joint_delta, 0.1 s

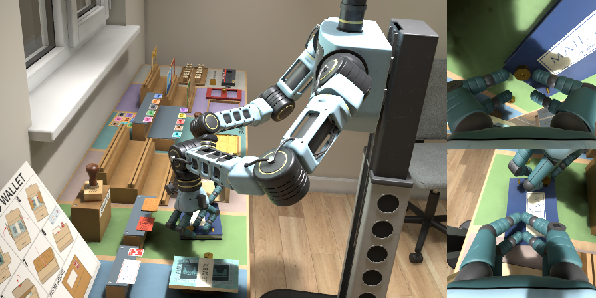R joints 29 6 -54 81 64 -68 30, 379 140 44, -18 68 -71, 97 25 0, 0, tips 18 -6 130, 19 7 130, -19 8 130, -19 -5 130. L joints 35 53 -60 103 59 -90 97, 388 276 15, -15 10 -98, -59 -81 1, 30, tips 19 22 109, 19 -24 109, -19 -22 109, -19 22 108. Torso joints 711. Base. Camera 207 1393 795, 10 -90 -42, -99 -13 6

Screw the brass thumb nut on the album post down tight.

R499500500497500500499500t500501499i500497498m500497499r500502499 L519508468512474511317498t500501501i500502500m500500500r500500500 B500500500
